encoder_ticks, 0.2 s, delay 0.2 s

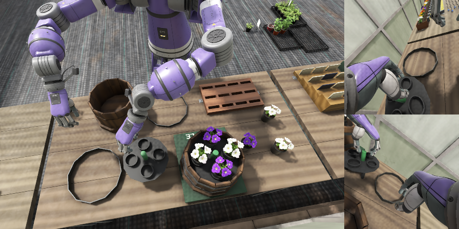R joints 90 53 -80 88 74 -51 15, 582 -227 218, 3 3 -100, 92 39 3, 27, tips 15 26 124, 21 68 125, 4 67 125, -13 68 122. L joints 106 21 -108 75 71 -43 41, 611 23 190, 0 1 -100, -91 42 0, 35, tips 15 -22 124, 21 -72 126, 4 -72 125, -12 -73 122. Torso joints 511. Base. Camera 822 268 838, -49 -15 -86, -25 97 -3
3077,2654,1139,3053,2886,1472,2216,27,15,26,124,21,68,125,4,67,125,-13,68,122,3250,2292,820,2899,2859,1560,2517,35,15,-22,124,21,-72,126,4,-72,125,-12,-73,122,511,0,0,2048

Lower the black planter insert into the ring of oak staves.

3077,2655,1139,3052,2887,1473,2214,27,15,26,125,21,68,125,4,68,125,-13,68,122,3217,2331,846,2828,2943,1596,2346,35,15,-22,124,21,-72,126,4,-73,125,-12,-73,122,510,0,0,2048
